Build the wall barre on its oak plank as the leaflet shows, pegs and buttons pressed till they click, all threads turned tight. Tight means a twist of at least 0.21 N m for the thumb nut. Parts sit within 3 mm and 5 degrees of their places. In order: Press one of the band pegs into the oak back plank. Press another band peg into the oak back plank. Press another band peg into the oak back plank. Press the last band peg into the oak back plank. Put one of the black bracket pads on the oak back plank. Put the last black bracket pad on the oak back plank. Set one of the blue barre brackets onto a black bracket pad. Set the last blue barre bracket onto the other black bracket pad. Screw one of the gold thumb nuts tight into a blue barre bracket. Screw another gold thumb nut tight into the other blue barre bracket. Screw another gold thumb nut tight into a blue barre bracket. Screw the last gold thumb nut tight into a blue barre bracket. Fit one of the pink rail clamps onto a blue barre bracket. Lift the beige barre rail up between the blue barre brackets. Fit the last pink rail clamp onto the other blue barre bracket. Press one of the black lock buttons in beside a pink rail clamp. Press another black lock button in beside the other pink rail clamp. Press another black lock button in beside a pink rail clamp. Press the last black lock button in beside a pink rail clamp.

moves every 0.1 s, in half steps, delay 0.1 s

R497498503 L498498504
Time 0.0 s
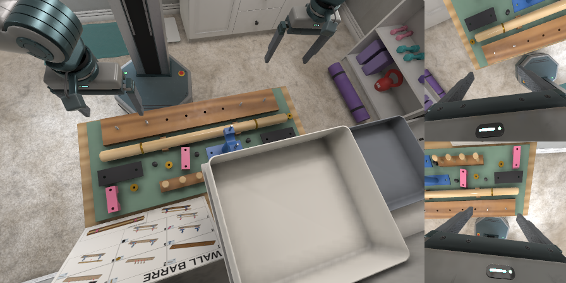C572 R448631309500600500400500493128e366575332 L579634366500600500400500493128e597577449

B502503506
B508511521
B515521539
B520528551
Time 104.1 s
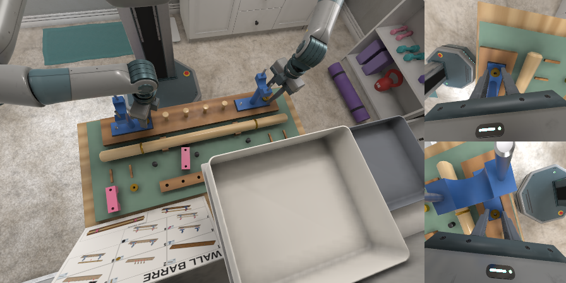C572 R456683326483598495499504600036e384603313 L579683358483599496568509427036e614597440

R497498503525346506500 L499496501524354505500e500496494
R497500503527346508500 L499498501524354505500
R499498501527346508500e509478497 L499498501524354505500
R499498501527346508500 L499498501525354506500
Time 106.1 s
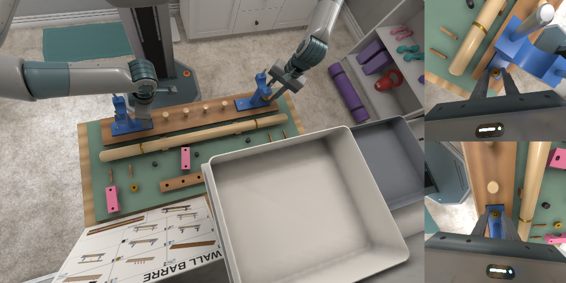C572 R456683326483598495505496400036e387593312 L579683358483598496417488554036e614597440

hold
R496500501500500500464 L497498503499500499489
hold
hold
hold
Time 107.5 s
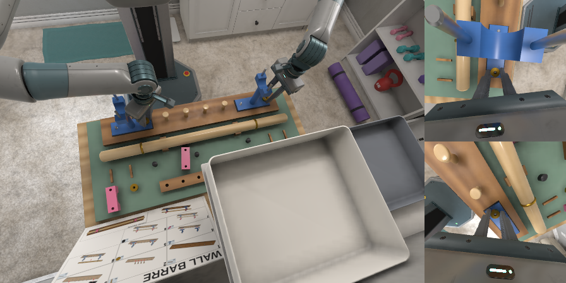C572 R456683326484599496437487423026e386595313 L579683358483599496471499596027e614596441

R499500501473654495500e503512500 L496498501475644494500e500498494
R499500501473654495500 L497498503475646494500
R499500501473654495500 L497498503475646494500
R499500501473654495500 L497498503475646494500
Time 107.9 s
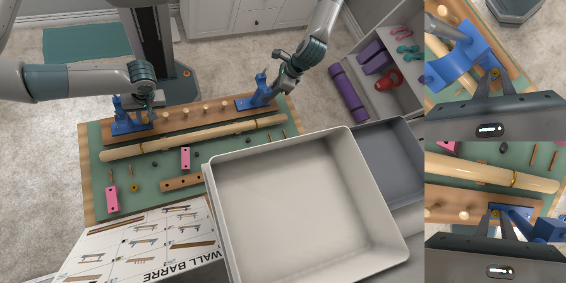C572 R456683326484599496402484494027e385597313 L579683358484599496545511588028e614596440

R499500501473654495500 L497498503475646494500
R496500501473654495500 L497498503476646495500e500500497
R497500503473652492500 L499498501476646495500
R497500503473652492500 L499500501476646495500
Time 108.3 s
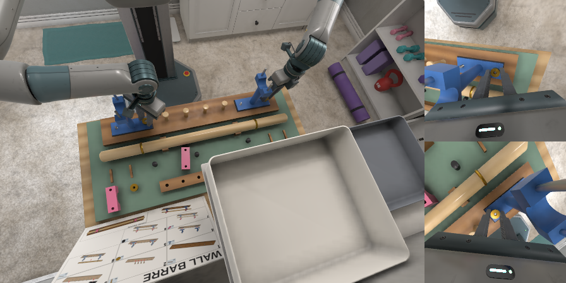C572 R456683326483598496428491569026e385600313 L579683358484599496594517530028e614597440

R497500503473652492500 L499500501476644495500
R499500501473654492500e499520501 L499500501475644494500e499500499
R499500501473654492500 L499500501475644494500
R499500501472654493500 L499498501475646494500
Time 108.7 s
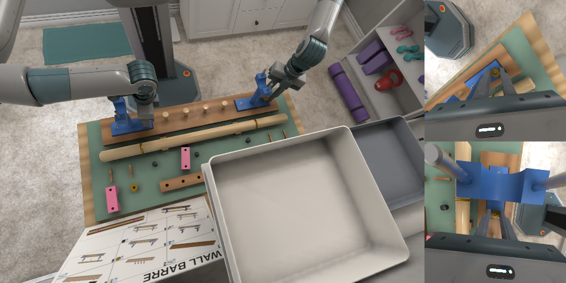C572 R456683326483599496501504600026e384603313 L579683358483599496588513455028e614597441

R499498501472652493500 L499498501475646494500
R499498501472652493500 L499498501475646494500
R499498501472652493500e500520503 L499498501475646494500e500498494
R499500501473650495500 L499498501475646494500
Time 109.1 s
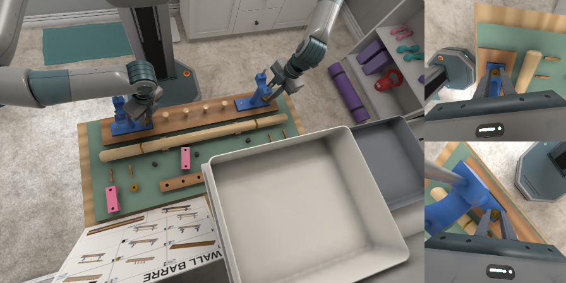C572 R456683326484599496572514568026e383607314 L579683358483598495532501405027e614597441

R499500501476632495500 L497498503475646494500
R499500501480612497500 L497496503475646494500
R497500500483594497500 L497496503475646494500
R497500500484586498500 L497498503475646494500e499498490
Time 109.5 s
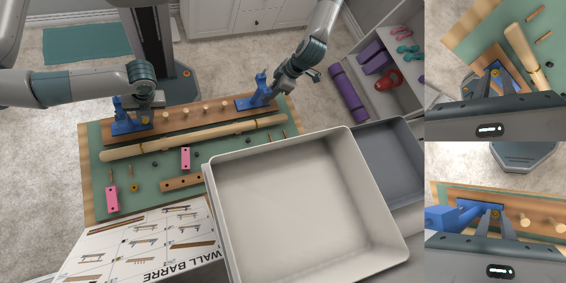C572 R456683326484599496598516509027e383610314 L579683358483599495457489411028e614597441

R497500500484584498500 L499498501475644494500
R499500501486584497500 L499498501476644495500
R499500501486584497500e503514503 L499498501476644495500
R499500501486580497500 L499498501478638494500
